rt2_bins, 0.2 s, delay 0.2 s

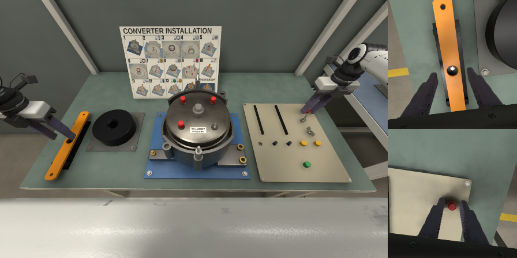R 563 -523 15, 0 0 -100, -1 -100 0, 32. L 411 497 49, 0 0 -100, 0 -100 0, 61. Base. Head 0 57. Camera 140 0 519, 54 0 -84, 0 -100 0

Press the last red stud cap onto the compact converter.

0 128 128 128 128 128 128 239 128 128 128 128 128 128 134 128 128 128 128 128
